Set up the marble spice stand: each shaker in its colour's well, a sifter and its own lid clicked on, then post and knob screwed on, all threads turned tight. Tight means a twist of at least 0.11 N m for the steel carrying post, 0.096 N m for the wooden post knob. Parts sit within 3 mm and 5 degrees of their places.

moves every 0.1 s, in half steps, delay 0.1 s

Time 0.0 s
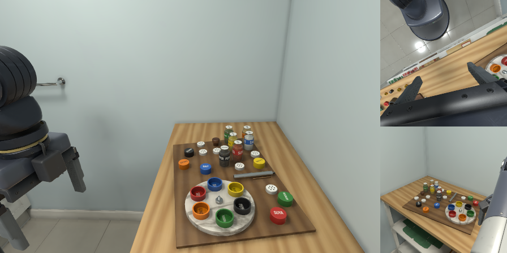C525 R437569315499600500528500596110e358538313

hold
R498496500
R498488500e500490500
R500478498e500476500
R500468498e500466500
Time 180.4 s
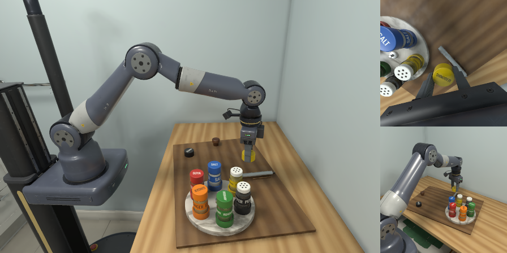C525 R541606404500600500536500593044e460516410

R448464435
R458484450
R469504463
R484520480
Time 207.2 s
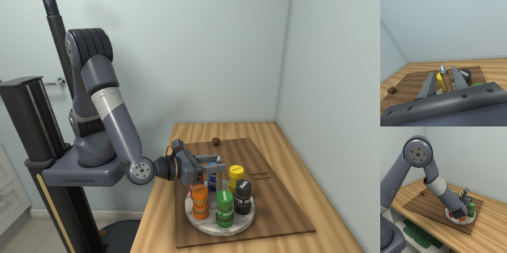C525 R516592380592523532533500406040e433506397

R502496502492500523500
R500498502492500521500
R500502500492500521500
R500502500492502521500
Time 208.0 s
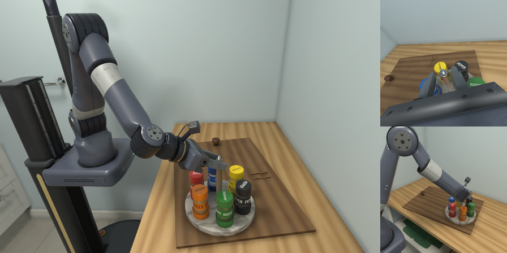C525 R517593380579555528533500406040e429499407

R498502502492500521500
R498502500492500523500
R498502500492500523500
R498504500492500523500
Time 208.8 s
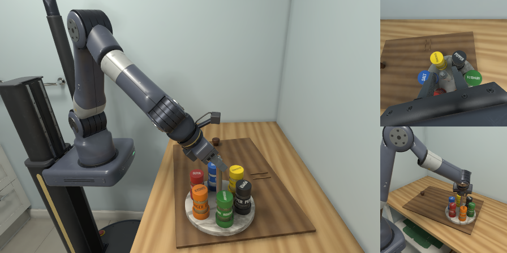C525 R516595380553583519533500406040e431497413

R496506500484500545500
R494506499483500549500
R494502497484502547500
R494500497484502543500
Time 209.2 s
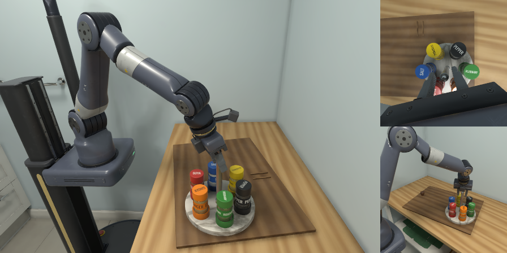C525 R515596380522597508533500406040e439501415

R494500499487500533500
R496500500492488521500
R496500500495446510500
R496500500498406502500
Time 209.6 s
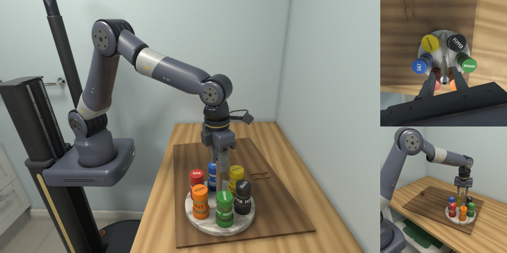C525 R515596379501600500541500409040e445504415

R498498500498386500500
R498498500498384500500
R498500502500384500500
R498500500500386502500
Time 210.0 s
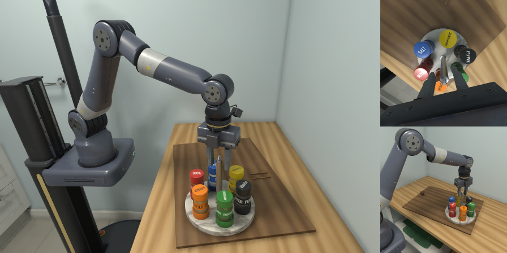C525 R515596379500600500595499469040e445504416

R498498500498384502500
R498498502498382500500
R498498500500386500500
R498500500500386502500
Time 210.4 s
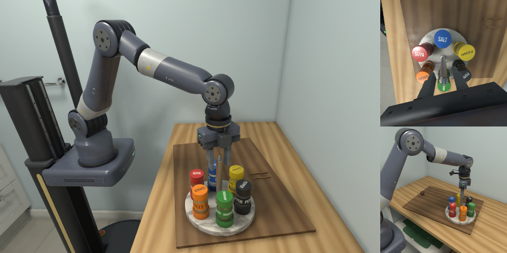C525 R515596380501600500585500553040e445504416

R498500500500384502500
R498498500498384500500
R498498500498384500500
R498498502500384500500
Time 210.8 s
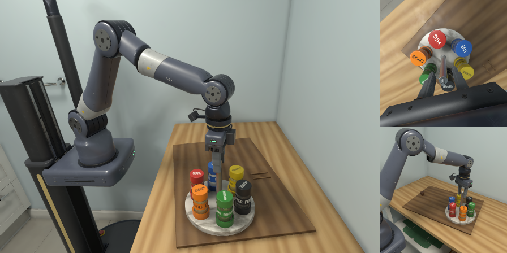C525 R515596379500600500514500599040e445504416

R498500500500384502500
R498500500498382500500
R500498500498384500500
R498498500498384500500
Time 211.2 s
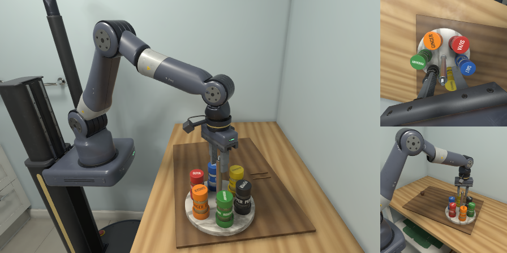C525 R515596379501600500433500574040e445504416

R498500500500386502500
R498498502500384502500
R498498502498384500500
R498498500498384500500
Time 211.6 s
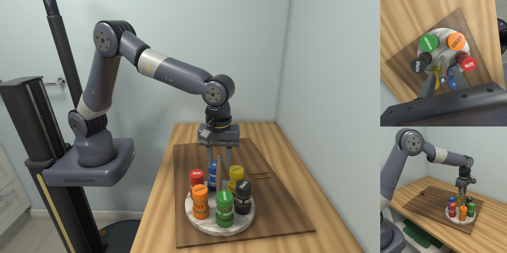C525 R515596380500600500400500497040e445504416

R498498500500384500500
R498500500500394500500
R498498500498438500500
R498498500500480500500
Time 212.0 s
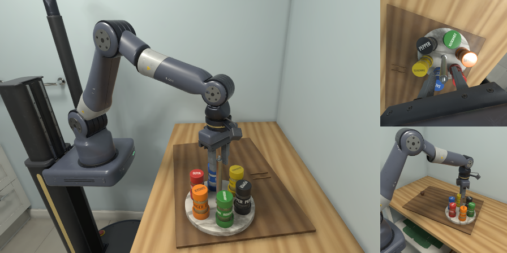C525 R515596379500600500432500427040e445504416

R498498500500496500500
hold
R498498500500512500469
R498500500500556498500
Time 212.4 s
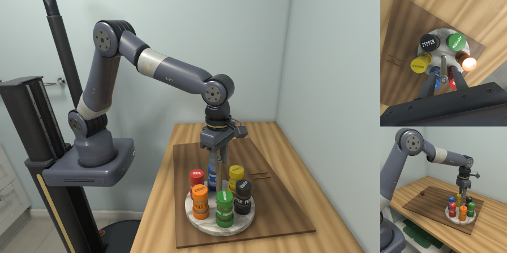C525 R515596379500600500434500425040e445504416

R498500498500598498500
R498498498502616500500
R498498498502620500500
R498500498500620498500
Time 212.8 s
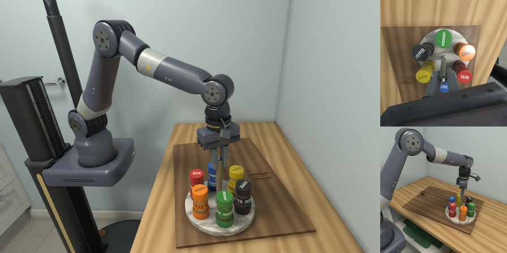C525 R515596379500600500401500487017e445505415

R498500500500618498500
R498500500502618498500
R498500500502618498500
R498500500500620496500
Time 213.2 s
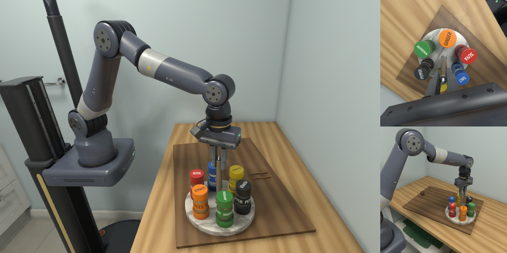C525 R515596379499600500428500569017e445505415

R496498500500618496500
R496498500500620496500
R496498500500618498500
R496498500500618498500
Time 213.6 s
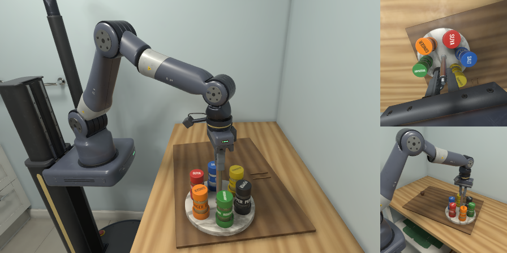C525 R515596379500600500509500600017e445505415

R496500500500618498500
R496500500500618498500
R498500500500620498500
R498500502500620498500
